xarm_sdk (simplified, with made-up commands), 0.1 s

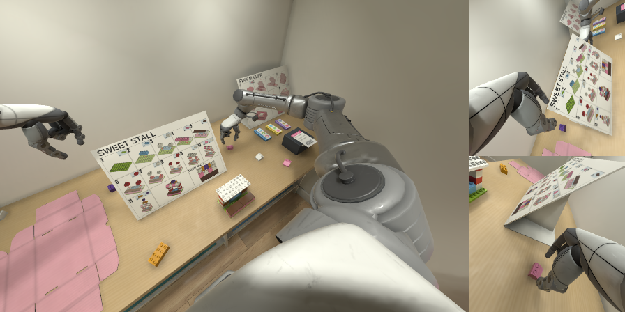R 660 -411 58, 0 0 -100, 28 96 0, 30, tips 13 19 134, 16 83 136, 7 47 80, -11 44 71. L 617 119 341, 7 6 -100, -71 70 -1, 21, tips 14 -25 134, 17 -77 136, 7 -47 80, -11 -43 71. Base. Head -36 47. Camera 120 -48 632, 55 -40 -73, -59 -81 0
right.set_servo_cartesian([659.9, -411.3, 57.7, 180.0, -0.1, 163.8])
right.set_gripper_position(248)
right.move_thumb(13.3, 18.6, 133.9)
right.move_index(16.4, 82.9, 135.6)
right.move_middle(7.1, 47.2, 80.2)
right.move_ring(-10.8, 43.6, 71.1)
left.set_servo_cartesian([616.8, 119.2, 341.0, -179.2, 5.3, -134.4])
left.set_gripper_position(174)
left.move_thumb(14.3, -24.5, 133.8)
left.move_index(16.6, -77.1, 135.6)
left.move_middle(6.6, -46.7, 79.8)
left.move_ring(-10.7, -43.2, 71.3)
base.move(0.0, 0.0, 0.0)
head.move(-36.1, 46.8)

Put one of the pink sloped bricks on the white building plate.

right.set_servo_cartesian([660.3, -411.5, 37.3, 180.0, -0.1, 163.8])
right.set_gripper_position(247)
right.move_thumb(13.2, 18.8, 133.9)
right.move_index(15.6, 82.5, 135.6)
right.move_middle(6.2, 46.8, 80.7)
right.move_ring(-10.8, 43.2, 71.1)
left.set_servo_cartesian([617.2, 119.0, 340.8, -179.2, 5.2, -134.4])
left.set_gripper_position(171)
left.move_thumb(14.8, -24.5, 133.8)
left.move_index(16.4, -76.8, 135.6)
left.move_middle(6.6, -46.6, 80.5)
left.move_ring(-10.7, -43.2, 71.4)
base.move(0.1, 0.0, 0.0)
head.move(-36.0, 46.7)
